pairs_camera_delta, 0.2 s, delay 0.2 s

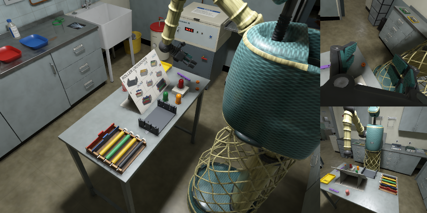R 219 -312 1534, 80 35 48, 21 60 -77, 88. Base. Camera 1105, 0 -72 -70

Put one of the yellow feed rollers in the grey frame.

position x=-60 y=+61 z=-42 rotation rx=+1.2 ry=+7.1 rz=+16.4 grip=-6 | base forward=+0 left=+0 turn_left=+0.0
